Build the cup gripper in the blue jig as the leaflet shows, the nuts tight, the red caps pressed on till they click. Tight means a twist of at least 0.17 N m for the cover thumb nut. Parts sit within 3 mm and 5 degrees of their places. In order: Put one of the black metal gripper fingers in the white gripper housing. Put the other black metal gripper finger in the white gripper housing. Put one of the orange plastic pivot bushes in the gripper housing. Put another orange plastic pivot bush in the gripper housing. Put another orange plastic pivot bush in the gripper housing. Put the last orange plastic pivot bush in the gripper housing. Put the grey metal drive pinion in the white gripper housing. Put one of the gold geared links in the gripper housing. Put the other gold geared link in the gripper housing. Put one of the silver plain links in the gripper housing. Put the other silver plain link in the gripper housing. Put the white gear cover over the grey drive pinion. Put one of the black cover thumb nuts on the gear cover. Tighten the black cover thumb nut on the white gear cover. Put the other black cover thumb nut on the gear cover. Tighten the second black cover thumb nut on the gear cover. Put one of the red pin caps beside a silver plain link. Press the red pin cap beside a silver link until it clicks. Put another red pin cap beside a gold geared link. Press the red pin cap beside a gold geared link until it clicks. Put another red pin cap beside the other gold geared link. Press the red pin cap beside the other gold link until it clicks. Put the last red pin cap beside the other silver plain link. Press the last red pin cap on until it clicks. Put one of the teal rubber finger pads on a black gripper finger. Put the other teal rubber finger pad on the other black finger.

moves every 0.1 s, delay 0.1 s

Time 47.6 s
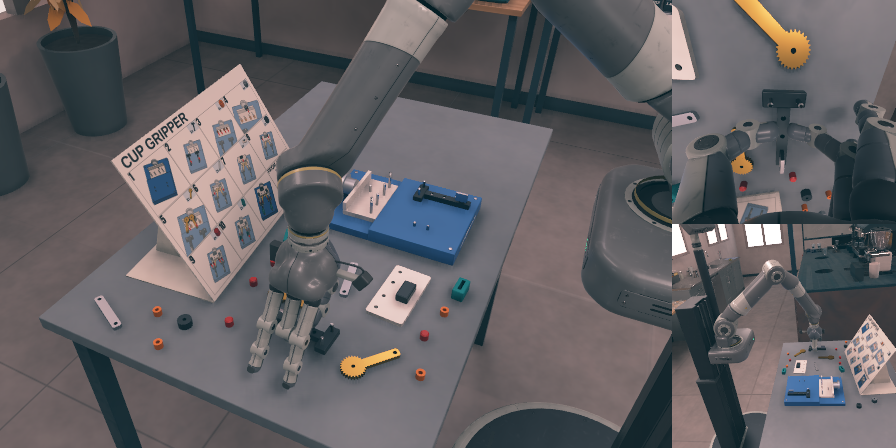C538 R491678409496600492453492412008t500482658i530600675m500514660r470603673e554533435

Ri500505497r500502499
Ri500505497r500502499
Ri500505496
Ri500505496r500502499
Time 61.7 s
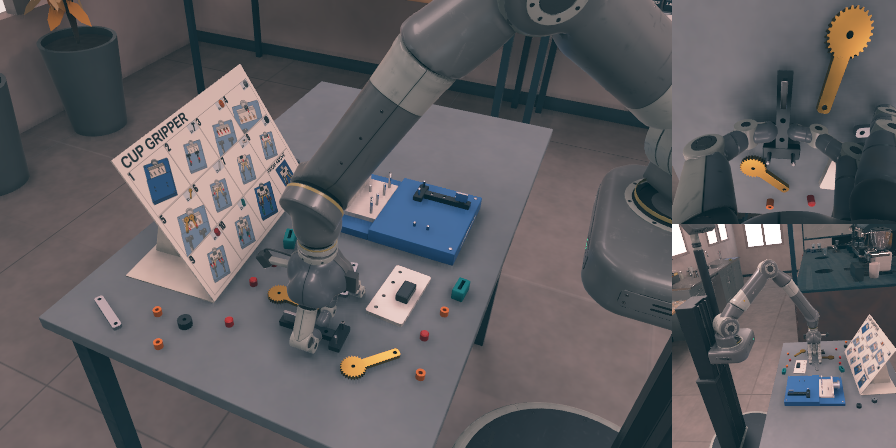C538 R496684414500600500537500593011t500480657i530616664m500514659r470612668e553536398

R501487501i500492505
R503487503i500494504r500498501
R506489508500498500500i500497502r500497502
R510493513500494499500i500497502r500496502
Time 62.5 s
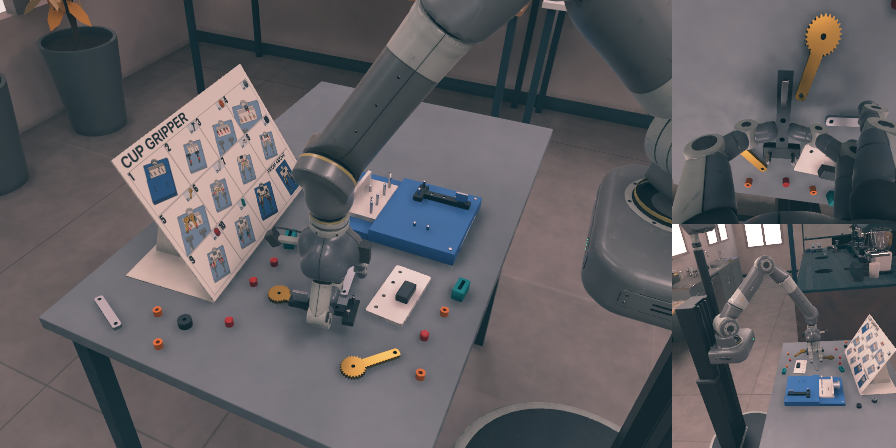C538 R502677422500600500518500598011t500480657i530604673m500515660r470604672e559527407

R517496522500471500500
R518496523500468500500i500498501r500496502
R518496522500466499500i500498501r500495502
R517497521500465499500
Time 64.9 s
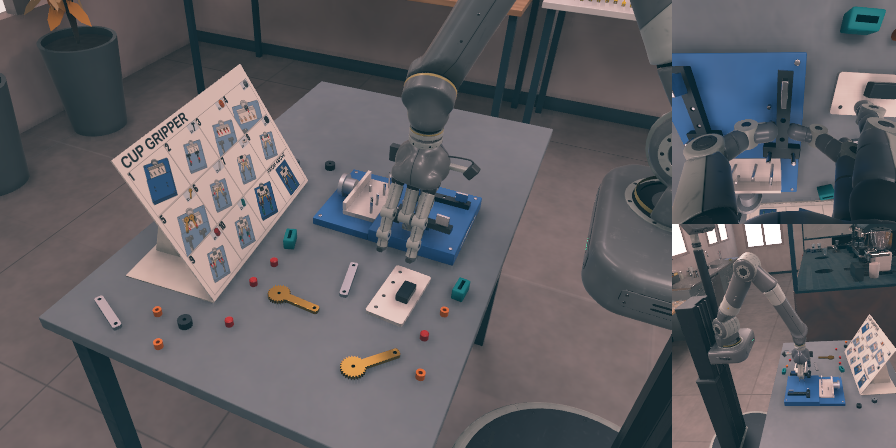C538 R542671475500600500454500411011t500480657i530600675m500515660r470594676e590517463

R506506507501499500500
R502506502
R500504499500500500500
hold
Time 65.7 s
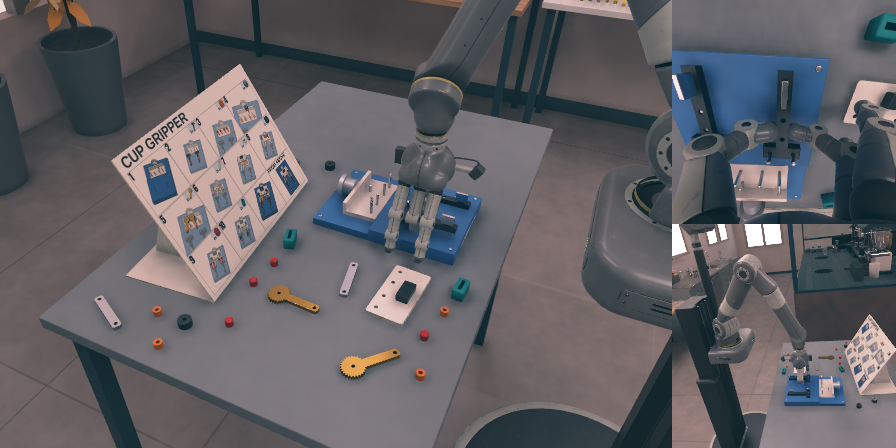C538 R545674478500600500457500410011t500480657i530600675m500515660r470594676e590518465

R500504500
R500505500
R500504500
R500503500
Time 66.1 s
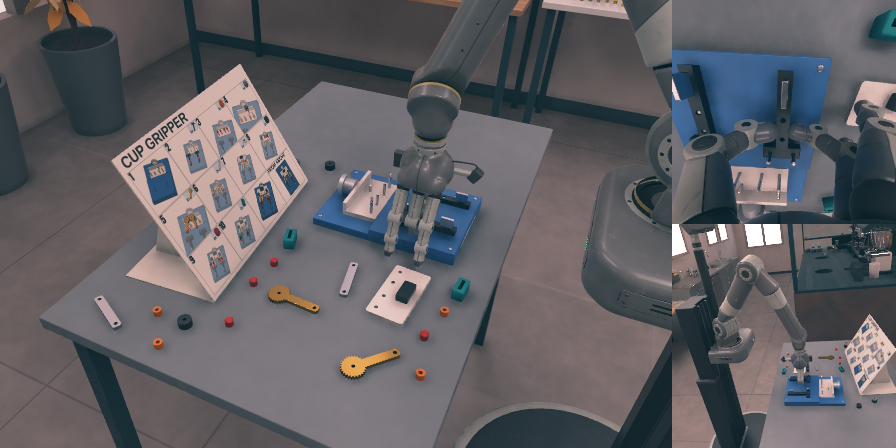C538 R545676478501600502457502410011t500480657i530600675m500515660r470594676e587519465

R500502500
R500501500
hold
hold
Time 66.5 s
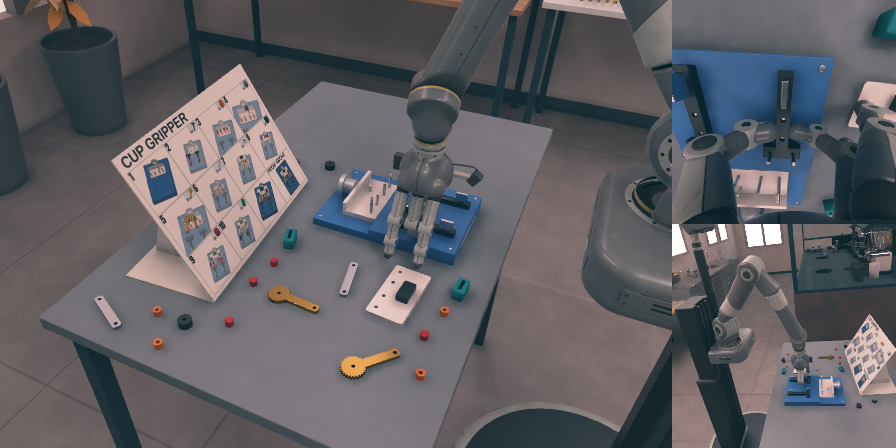C538 R545677478501600502457502410011t500480657i530600675m500515660r470594676e586520465

R500500500t500502499m500496499
R500501500t500499500m500499500
Rt500498500m500501500
R500501500t500497500m500503499
Rt500496500m500504499
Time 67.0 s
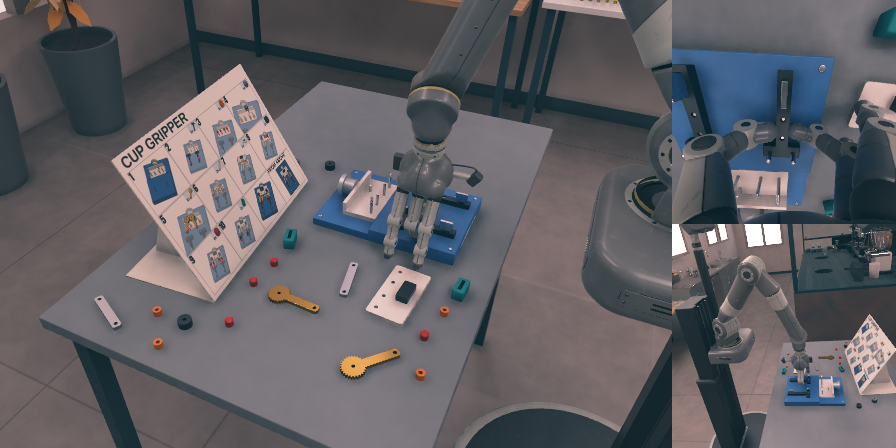C538 R545678478501600502457502410013t500479657i530600675m500516661r470594676e586520465

R500499500t500495500i500507496m500506500r500509496
R500494500t500498500i500515491r500519490
R501489499i500515490m500503500r500520488
R500488496i500512491r500516489
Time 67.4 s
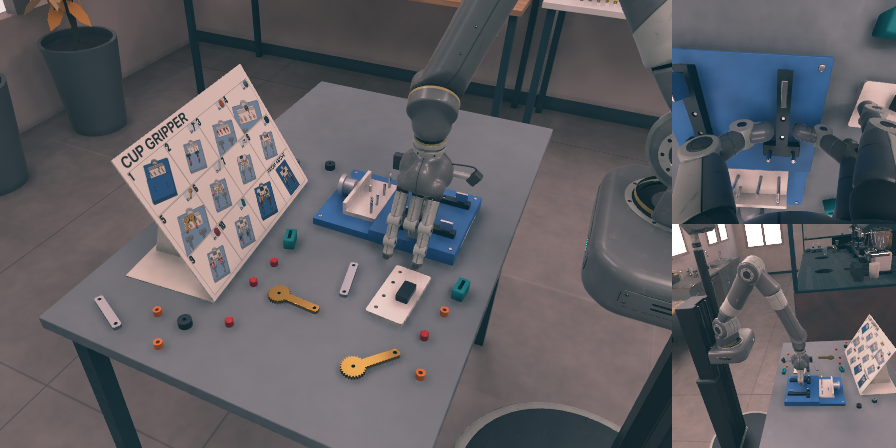C538 R545677478501600502457502410022t500475657i530606671m500521660r470603672e587519465

R498488490r500513490
R497491479500502500500i500507494r500509493
R496494467500504500500r500506495
R495496455500507500500
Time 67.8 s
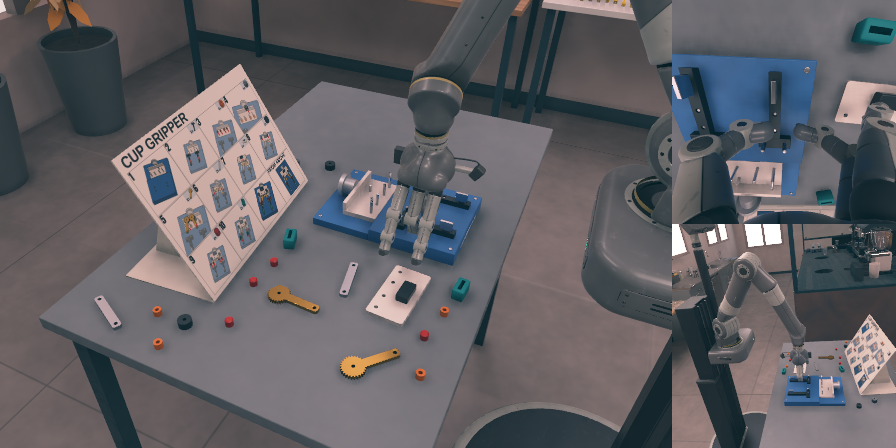C538 R544672472501600502455502411023t500475657i530613667m500522660r470623659e588515458

R493497446499511500500
R493498441499513500500
R493498439499515500500
R493499438499516500500
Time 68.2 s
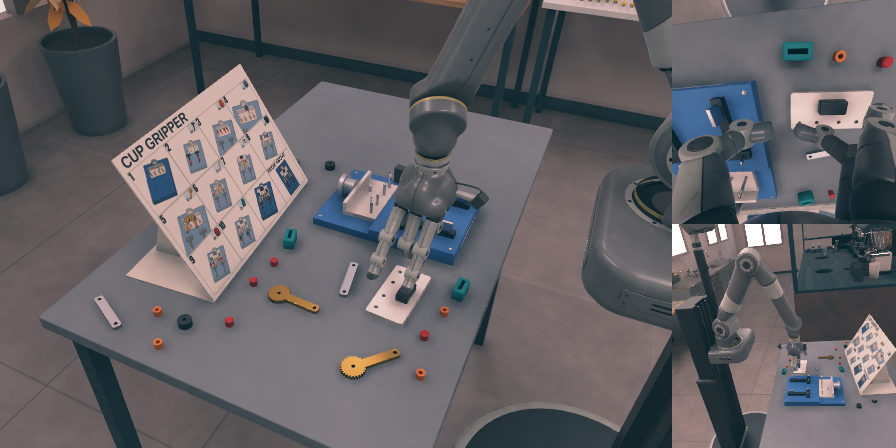C538 R541670447501600501441502420023t500475657i530614666m500522660r470624657e583512443

R492499439499516500500
R492500439499515501500
R493500439499514501500
R493501441499513500500
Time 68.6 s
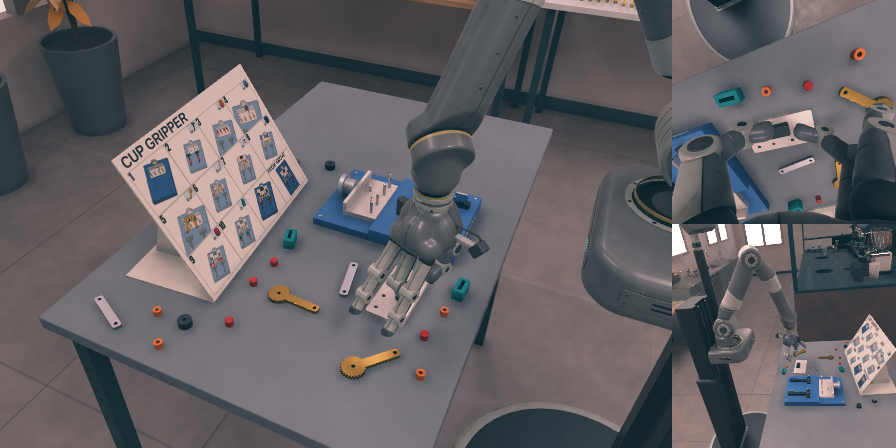C538 R539670424500600501425501434023t500475657i530614666m500522660r470624657e579511431

R493502445499512500500
R495503454499508500500
R496504463499505501500
R498505476
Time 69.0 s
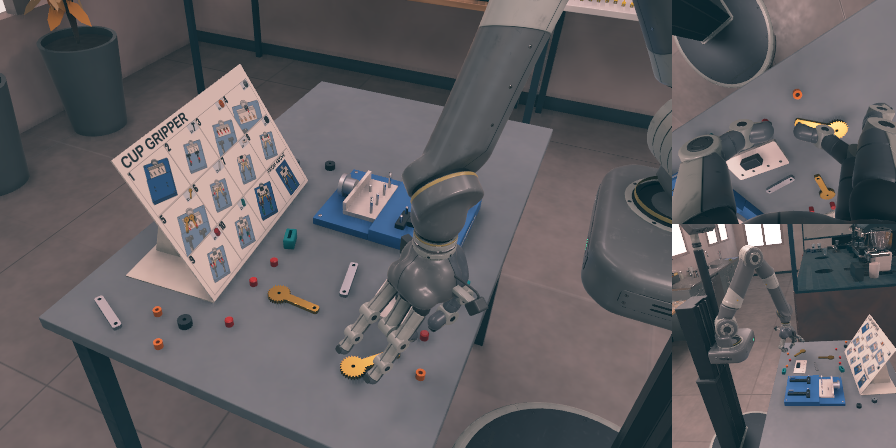C538 R536671397501600501414501449023t500475657i530614666m500522660r470625657e575513414

R498506487
hold
R500501500
hold
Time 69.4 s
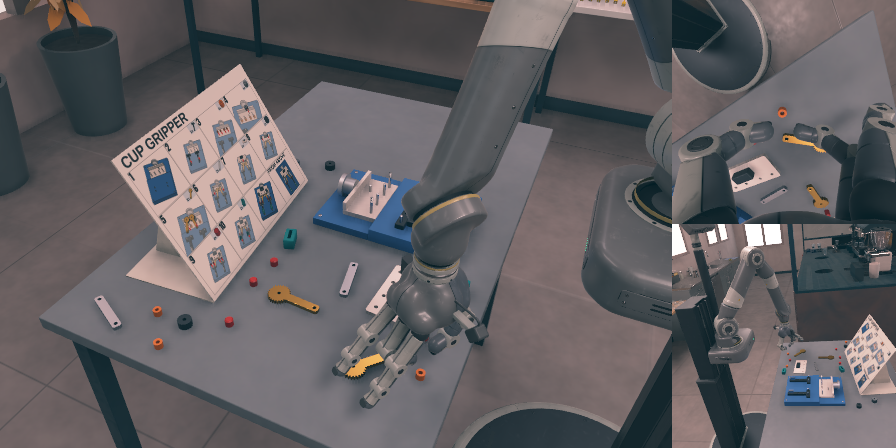C538 R536673392500600500413500450023t500475657i530614666m500522660r470624657e573515412

hold
R501507500
R501514500
R501519500
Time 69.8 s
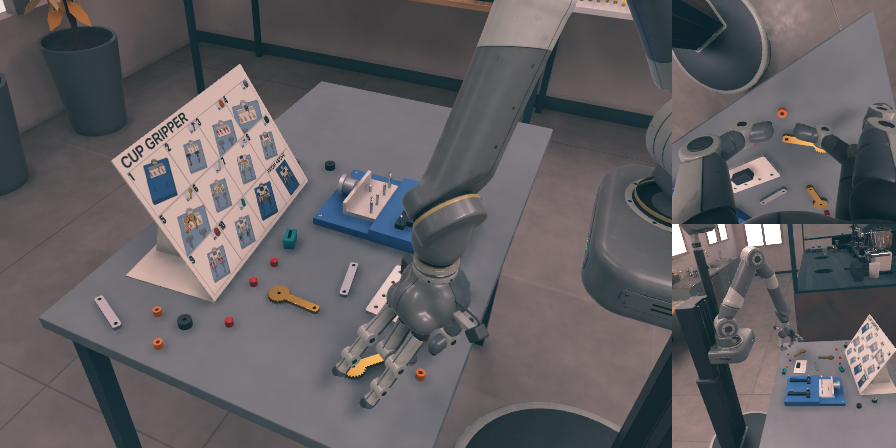C538 R536674392500600500413500450023t500475657i530614666m500522660r470625657e572515412

R500521500
R500518501
R500513500
R500508500
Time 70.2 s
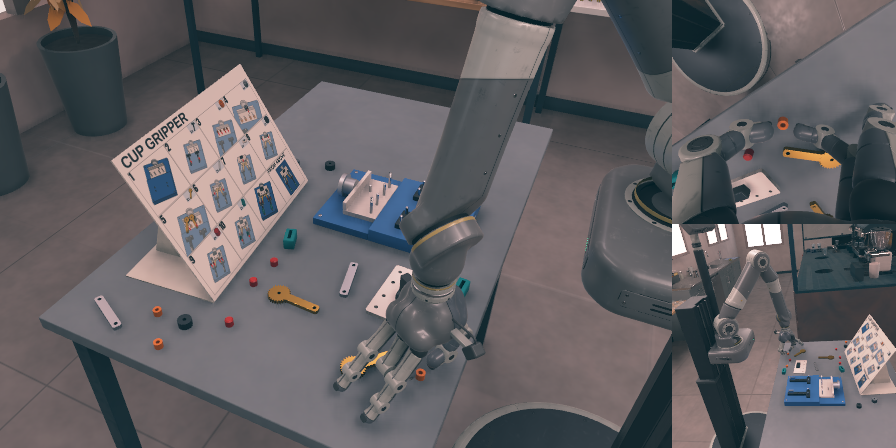C538 R536684392500600500413500450023t500475657i530614666m500522660r470625657e564522408

R500505500
Ri500508494
Ri500509493
Ri500509492
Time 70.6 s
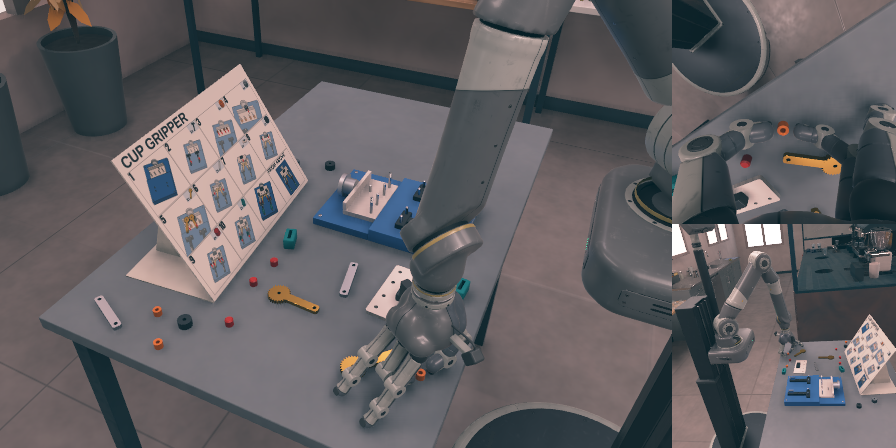C538 R536685392499600500413499450023t500475657i530615665m500522660r470625657e564522408

hold
Rt500504500m500496500
R500500500t500505500m500495500
R500501500m500495500
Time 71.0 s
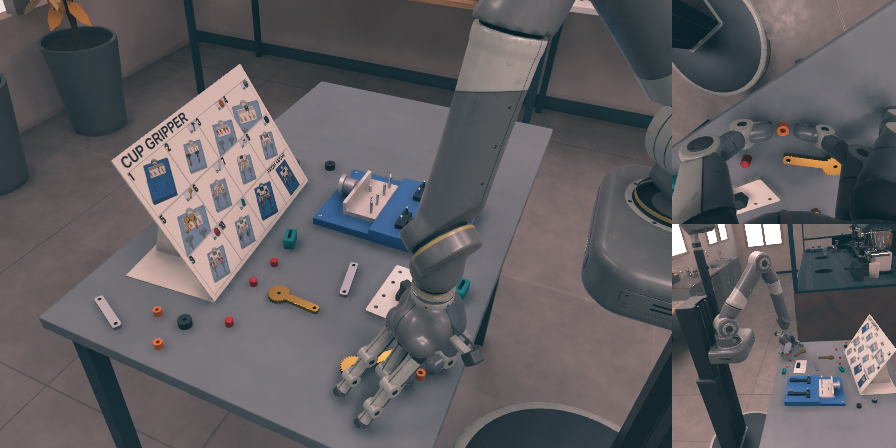C538 R536685392500600500413500450022t500476657i530624657m500521660r470625657e564522407

R500501500t500504500m500495500
R500501500m500495500
Rt500503500m500495500
Rt500499500m500499499
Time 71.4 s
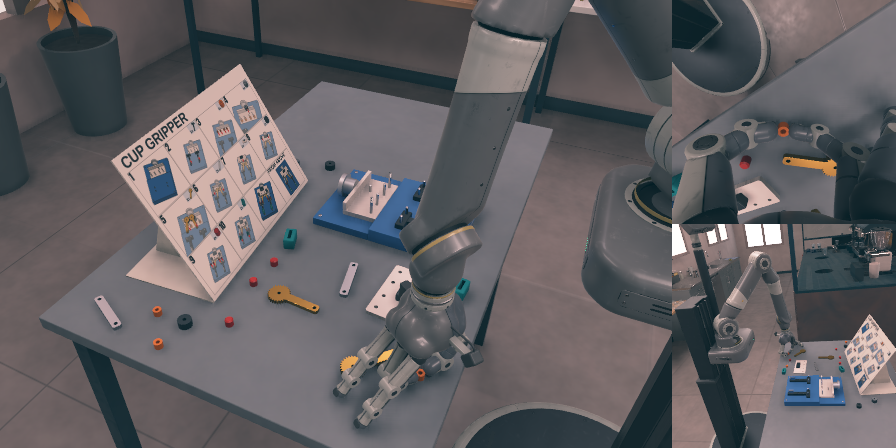C538 R536686392500600500413500450011t500480658i530624657m500516660r470625657e563523407

Rt500500499i500495504m500498498r500495504
Rt500502499i500493506m500496498r500493506
R500496500r500492506
R500490500i500494505m500497499r500493506
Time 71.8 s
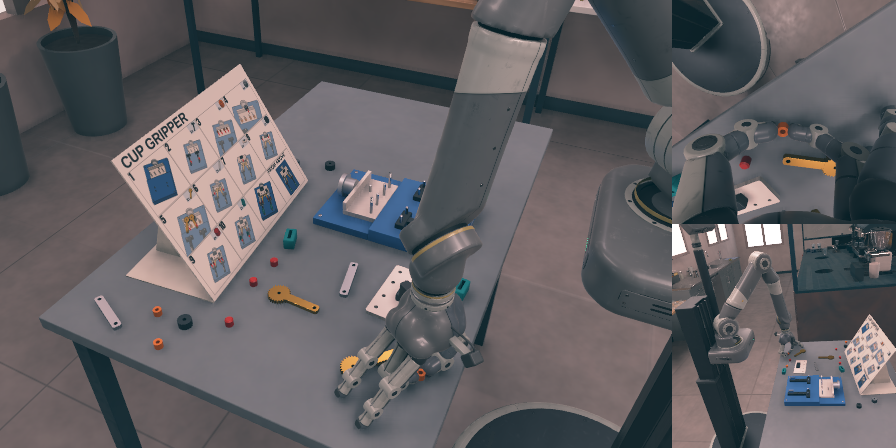C538 R536686392500600500413500450011t500480657i530621660m500515660r470621660e563523407

R500481501i500493505r500493505
R500475504i500494504
R498474514500501500500
R497477526
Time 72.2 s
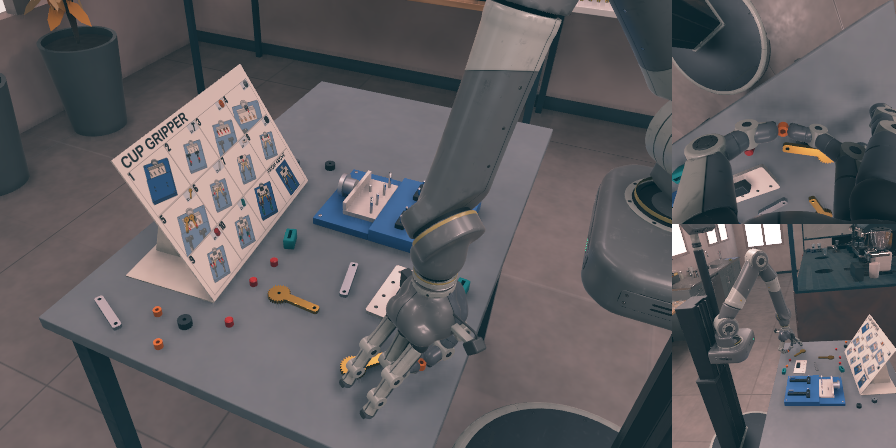C538 R536678393499600500413500450010t500481658i530613666m500514660r470612667e569518411

R494482540500502499500
R492486550500502499500
R491489556500503500500i500499501r500499501
R492491558500504500500
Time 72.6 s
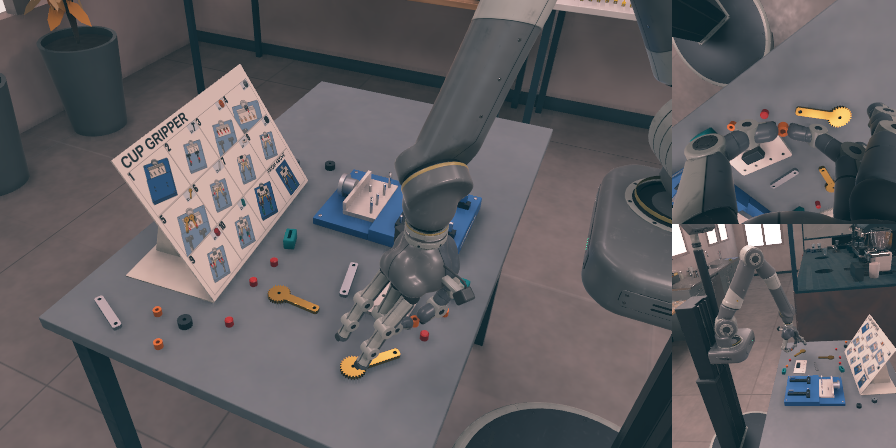C538 R533670409500600500412500452010t500481658i530612667m500514660r470611667e576512423

R492492559500504500500
R492493559500504499500
R491494559501504499500
R492495559501503500500
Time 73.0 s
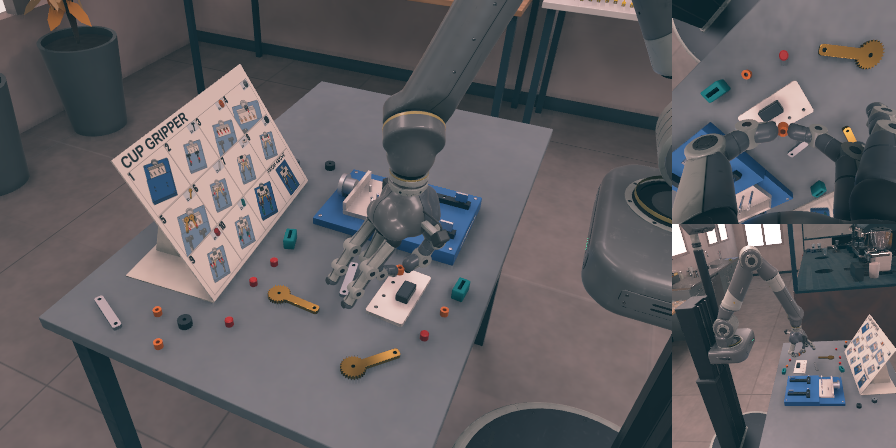C538 R529666435500600499410500457010t500481658i530611668m500514660r470610668e580512437

R492496559500503500500
R492496560500504500500
R491497560501504500500
R492498557501503500500
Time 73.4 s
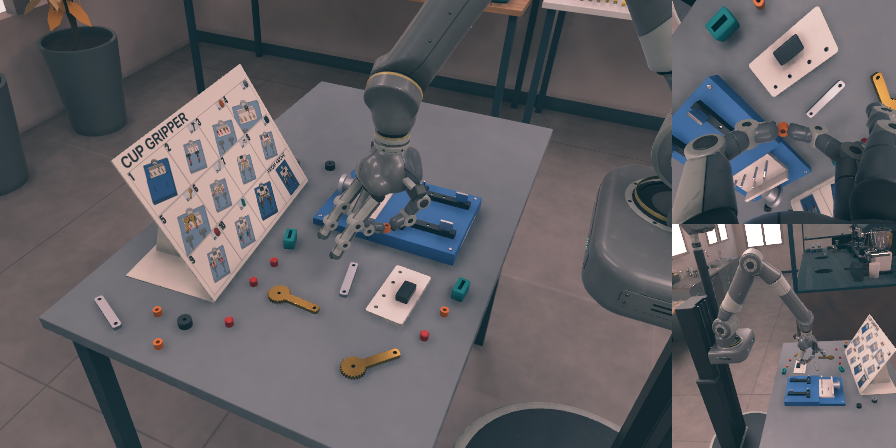C538 R525664461500600499407500462010t500481658i530611668m500514660r470610668e581515449

R493499551501502500500
R494501544501502501500
R495503534
R497505523
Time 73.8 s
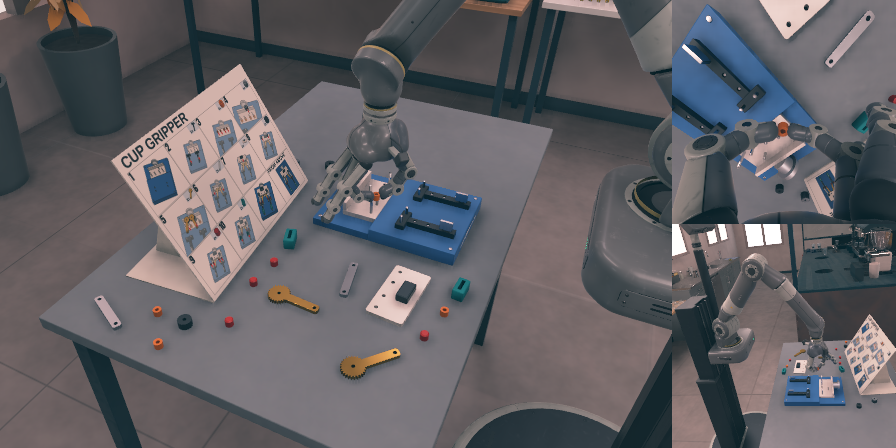C538 R521664484500600499406500466010t500481658i530611668m500514660r470610668e580520459

R498507512
R499507504
R500505500
hold
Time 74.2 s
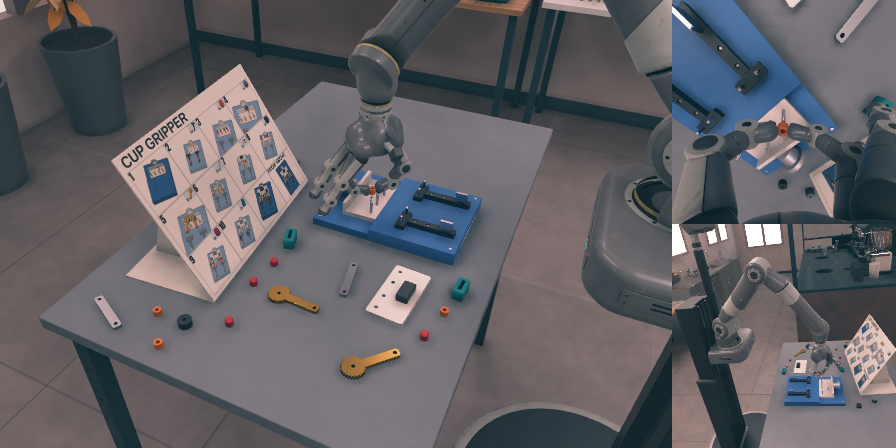C538 R520667491500600500406500466010t500481658i530611668m500514660r470610668e578523463

hold
hold
R500500499
R500501499
R501502499
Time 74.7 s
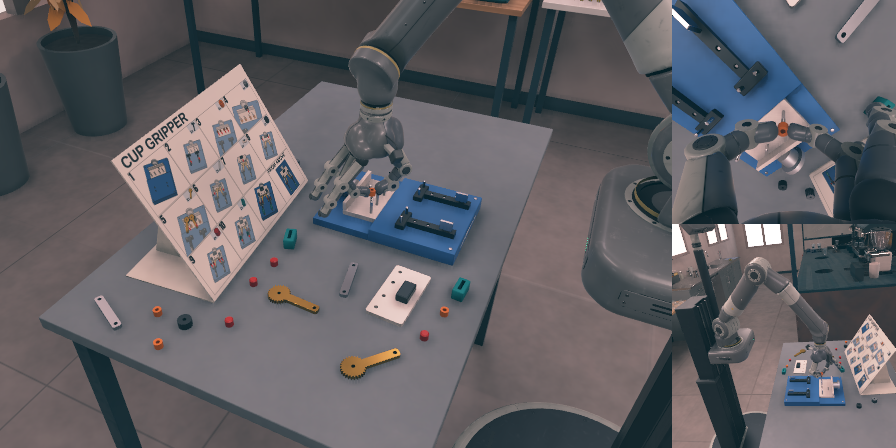C538 R520667491500600500406500466010t500481658i530611668m500514660r470610668e578523463

R501502500
R500503500
R499505500
R500509500
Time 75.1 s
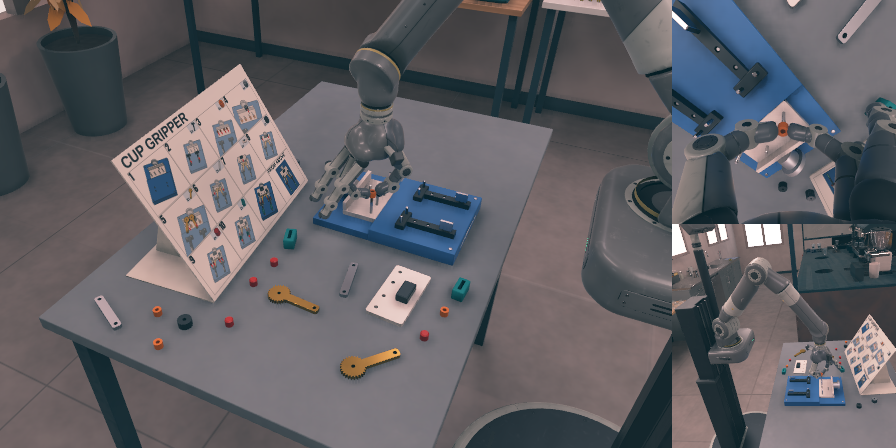C538 R520668490500600500406500466010t500481658i530611668m500514660r470610668e578523463

R500513500
R500515500
R500515500
R500511500
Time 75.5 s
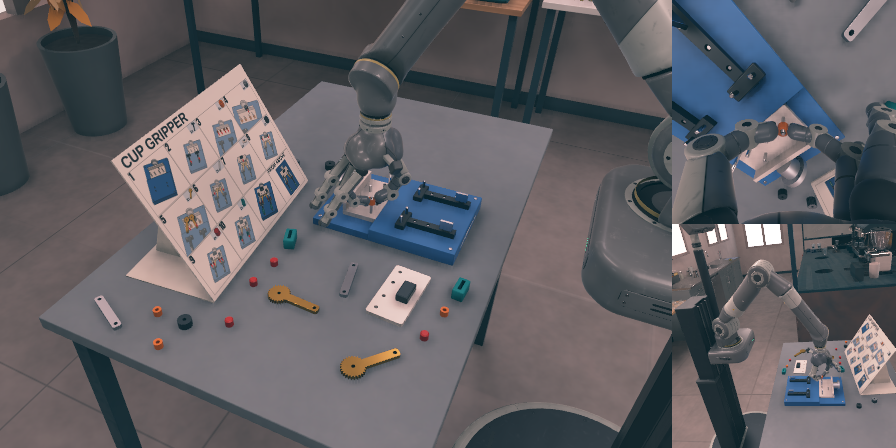C538 R520674491500600500406500466010t500481658i530611668m500514660r470610668e575527465

R500507500500500500500
hold
hold
hold
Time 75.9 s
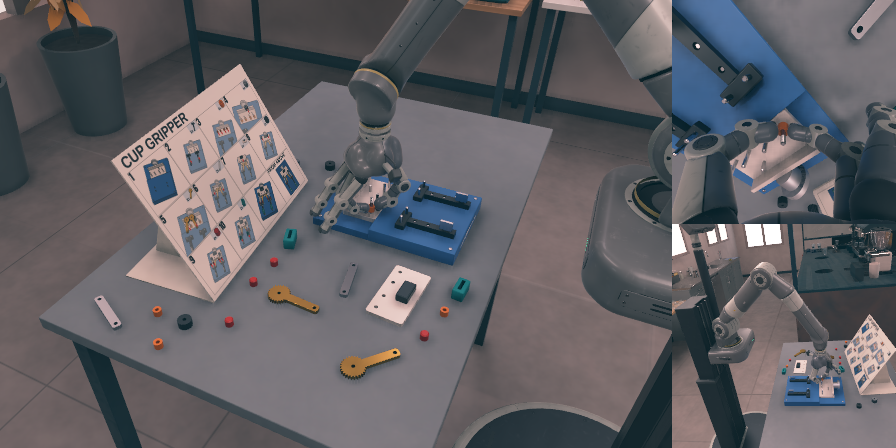C538 R520677490500600500406500466010t500481658i530611668m500514660r470610668e574528466

R500501500m500498499
Rt500501500m500499500
R500501500t500499500m500501500
Rt500498500m500502500
Rt500496500m500503500
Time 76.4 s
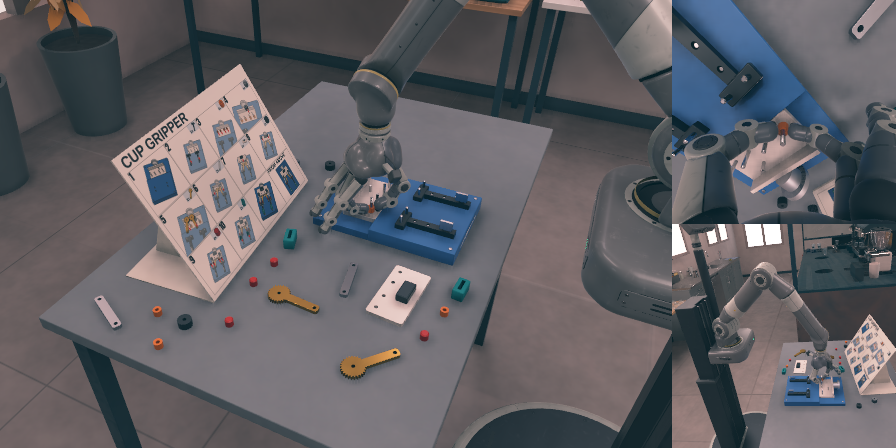C538 R520677490500600500406500466011t500480658i530611668m500515660r470610668e573529466

R500499500t500495500m500504500
R500495500t500497500i500507495m500505500r500507495
R501490499i500510493m500504500r500510492
R503488495i500511492r500511492
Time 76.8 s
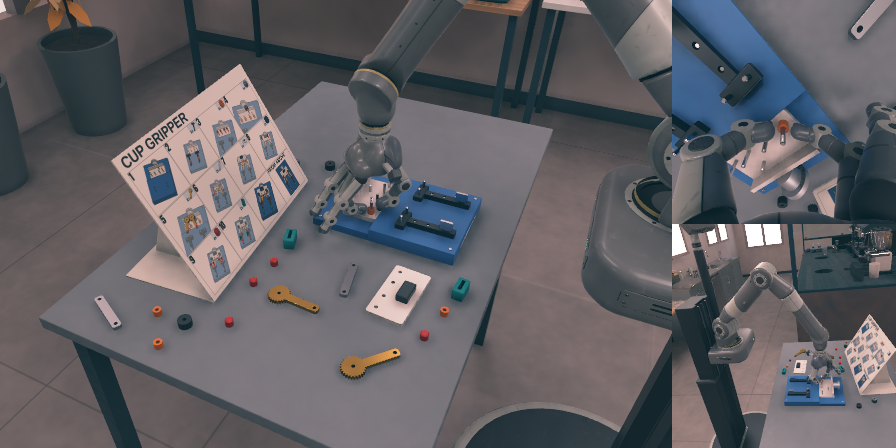C538 R520676490500600500406500466019t500476658i530612667m500519660r470612667e574528465

R505488489500499500500i500507494r500508494
R508490479500493500500r500505496
R512491471500487500500i500503497r500502498
R517491463500481500500i500505496
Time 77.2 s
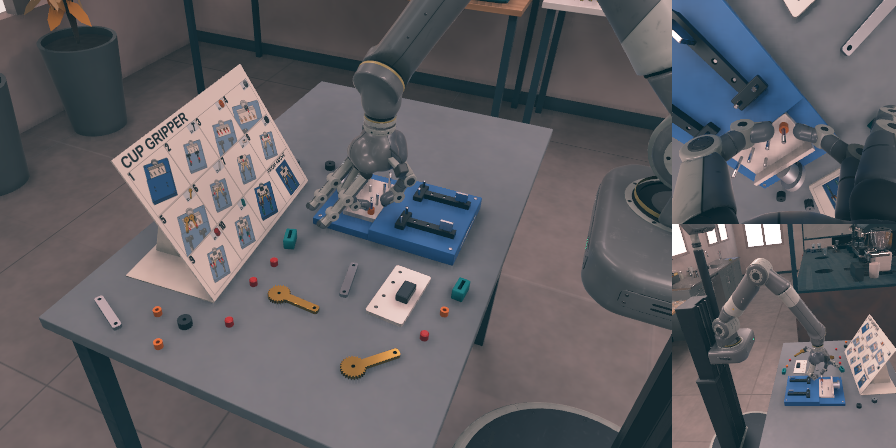C538 R522671485500600500408500462022t500476658i530621660m500522660r470624658e577523462

R519491457500474499500r500502498
R520492454500469499500i500503497r500504497
R521492453499467500500
R522493453499466500500r500502498
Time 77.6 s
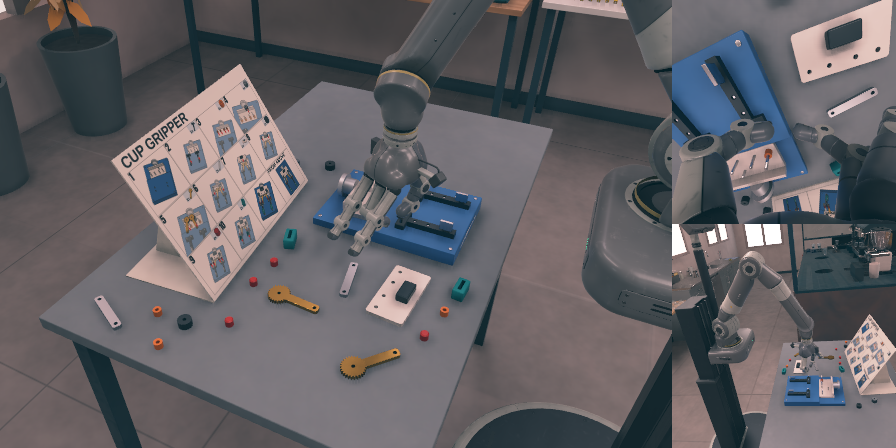C538 R531668467500600501429500430022t500476658i530625657m500522660r470623659e583516454

R521494453500465499500
R521495452500466499500
R521497452499467499500
R520501455499471500500
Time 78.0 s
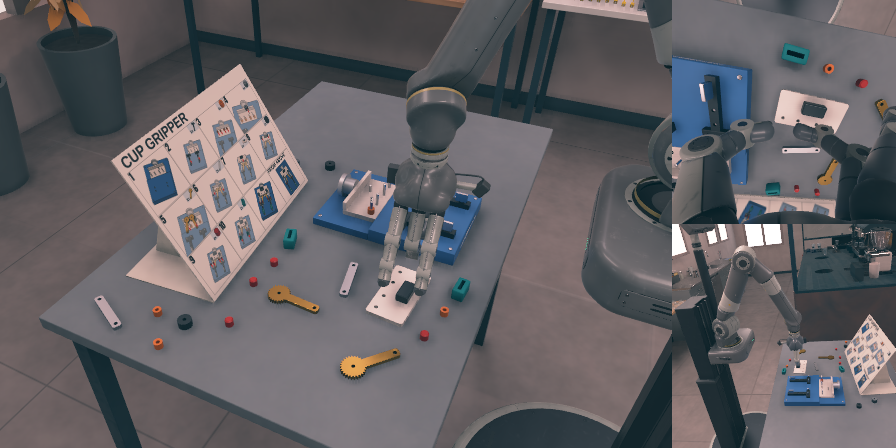C538 R541665446500600501474501403022t500476658i530625657m500522660r470625657e590510446

R518506460499476500500
R514513468499482499500
R509518478499488499500
R505518489
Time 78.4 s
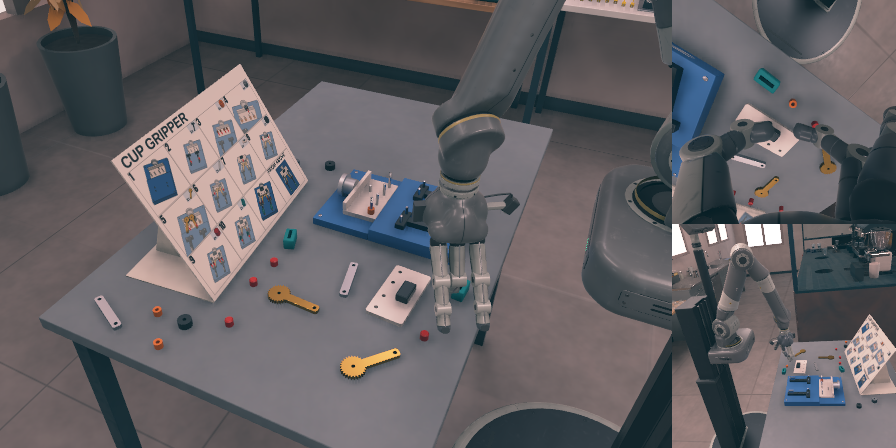C538 R549667429500600500512500401022t500476658i530625657m500522660r470625657e589508440

R502513496500499500500
R501507499
hold
hold
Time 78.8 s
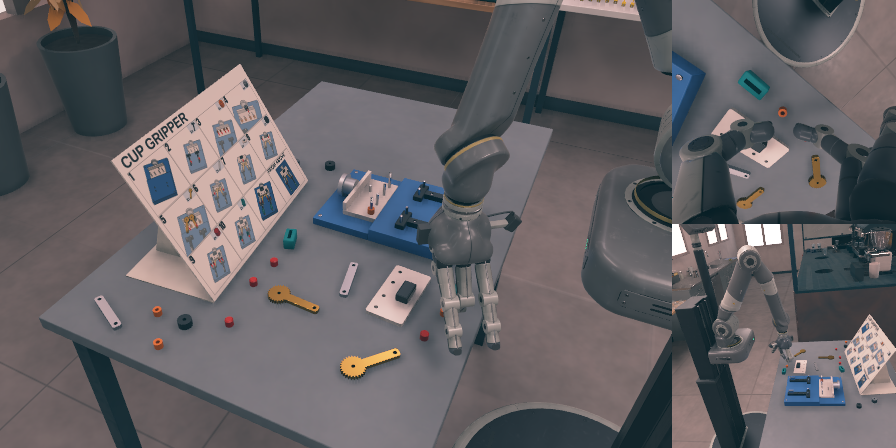C538 R550673426500600500517500402022t500476658i530625657m500522660r470625657e582511438

hold
R500506501
R500513501
R500518501
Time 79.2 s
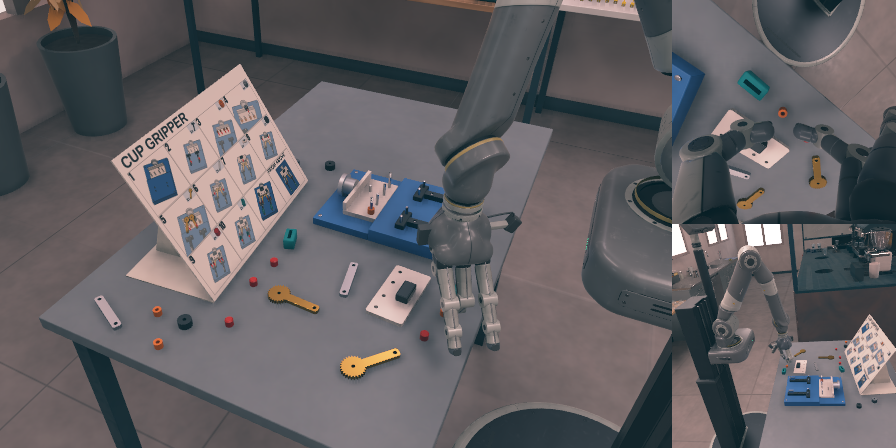C538 R550674426500600500517500401022t500476658i530625657m500522660r470625657e581512438

R500520500
R500518500
R500514500
R500508500
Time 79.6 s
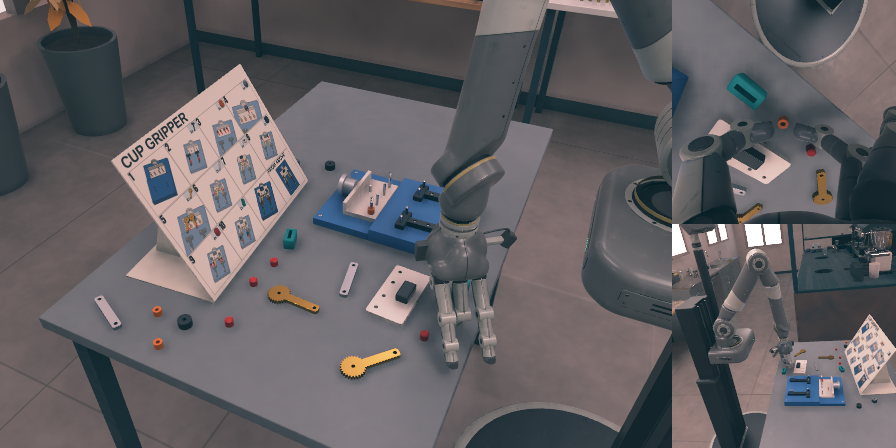C538 R550683426501600500517500401022t500476658i530625657m500522660r470625657e571517435

R500504500
R500502501
hold
hold
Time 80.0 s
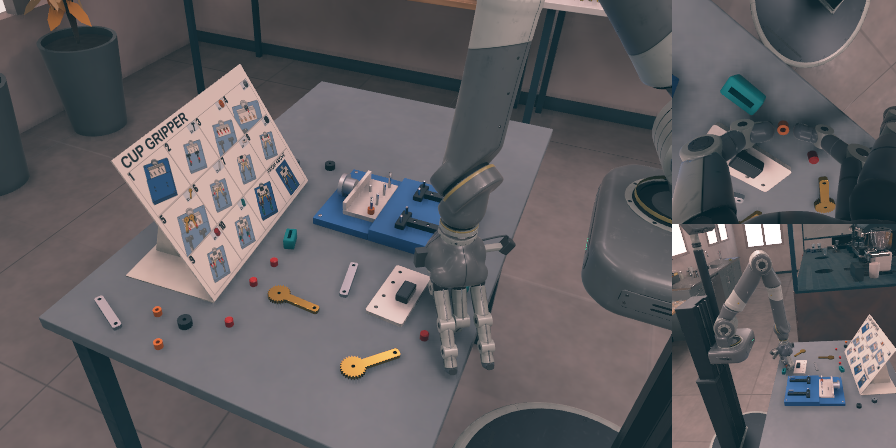C538 R550685426500600500517500401022t500476658i530625657m500522660r470625657e568519433

hold
R500500499t500505500m500495500
R500501499
Rt500505500m500495500
R500501500t500504500m500494500
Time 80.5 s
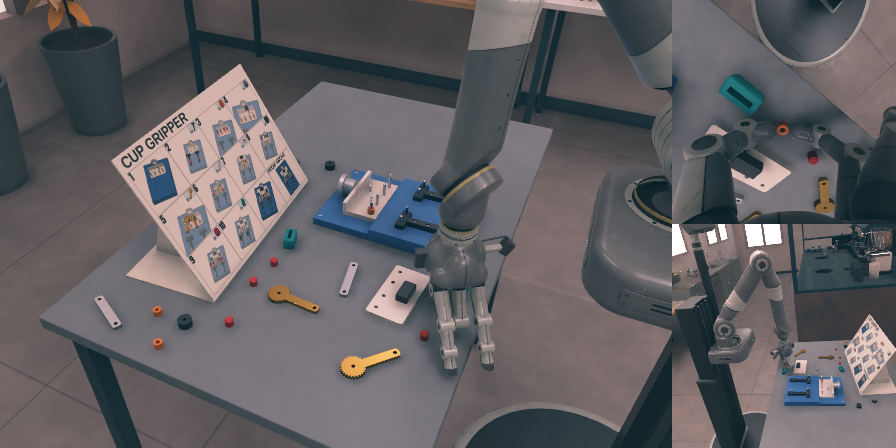C538 R550686426500600500517500401015t500479658i530625657m500518660r470625657e568519432

Rt500503500m500495500
Rt500499500m500499499
Rt500500499i500496504m500498498r500496504
Ri500493506r500493506
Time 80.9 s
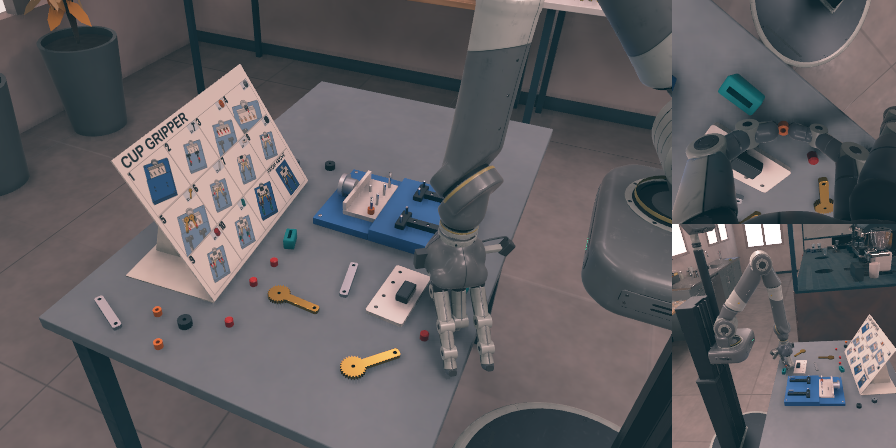C538 R550686426500600500517500401011t500481658i530625657m500515661r470625657e567519432

R500496500t500502499i500493506m500496499r500493506
R500490500
R501485501i500495504r500495503
R500483504r500496503
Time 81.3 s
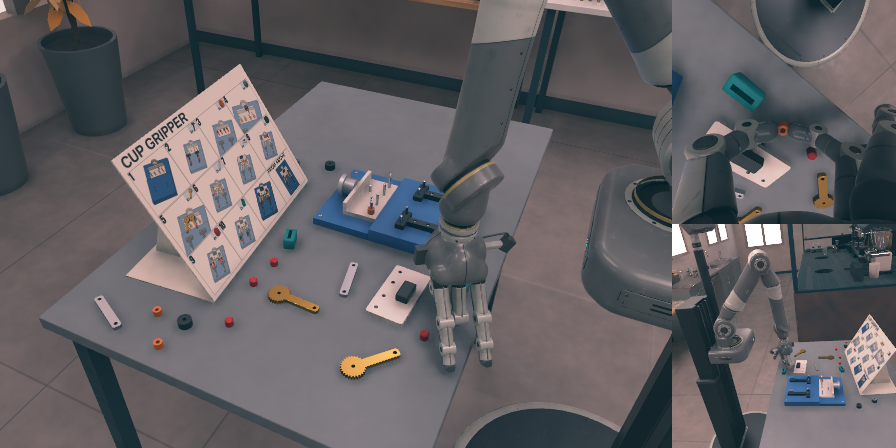C538 R550683426500600500517500401010t500481658i530618663m500514660r470618663e570518433

R496485511500502500500r500496503
R493489520499505500500r500496503
R490490530499511500500
R487490538500518500500
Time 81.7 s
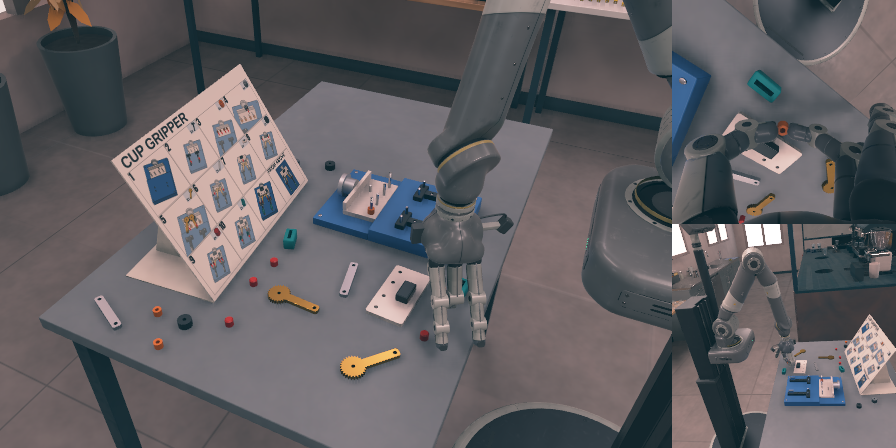C538 R548677432500600500511500401010t500481658i530614666m500514660r470612667e578514441

R484489544500524500500
R482487548500530500500
R482487551500533500500
R483488550500534500500
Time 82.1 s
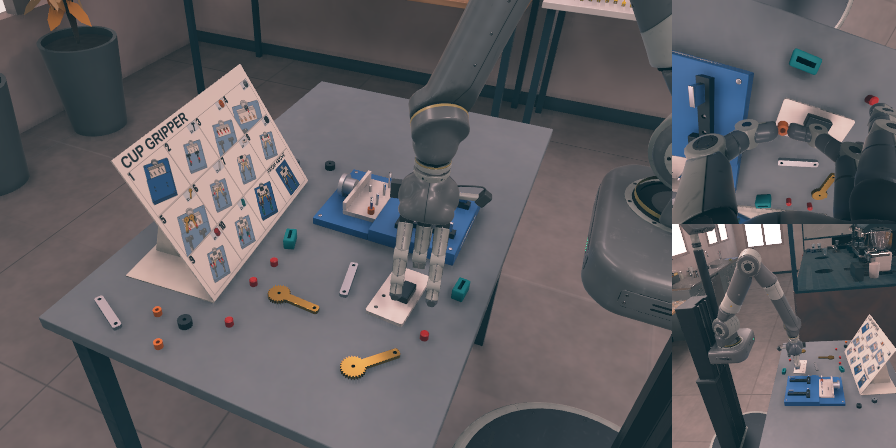C538 R539671455500600500465500406010t500481658i530614666m500514660r470611668e586514454

R483488550500535500500
R482489550501535500500
R482490550501533500500
R482492550500530500500
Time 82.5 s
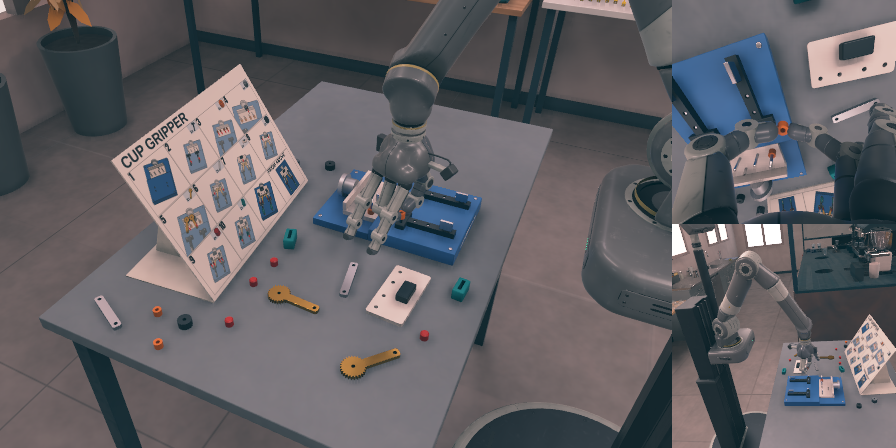C538 R532666474500600500426500432010t500481658i530614666m500514660r470611668e587516458

R484495546500525500500
R486498540501520500500
R489505530501513500500
R492510521501506500500
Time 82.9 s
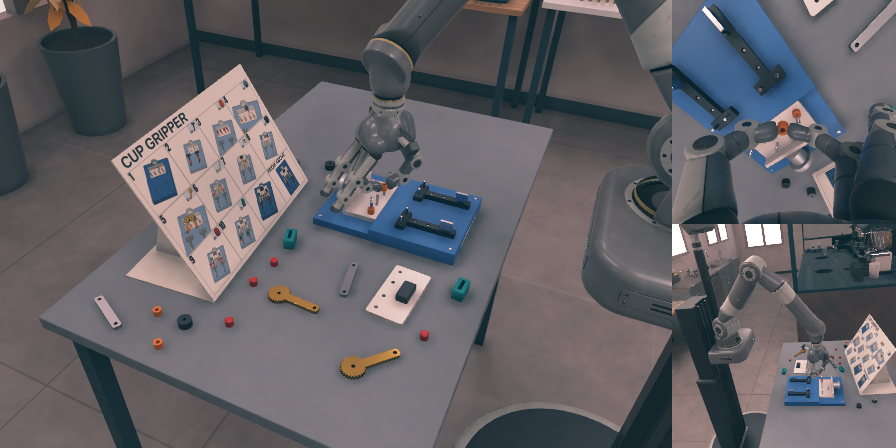C538 R525664494500600500407500463010t500481658i530614666m500514660r470611668e584520464

R496512512501502500500
R499511504
R500507500
hold
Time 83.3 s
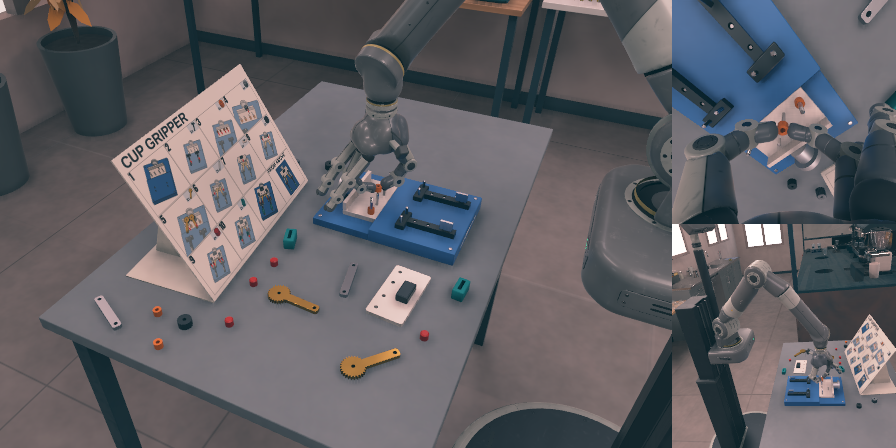C538 R523670498500600500406500466010t500481658i530614666m500514660r470611668e580525467

hold
hold
R500501500
R499502500
R499503501
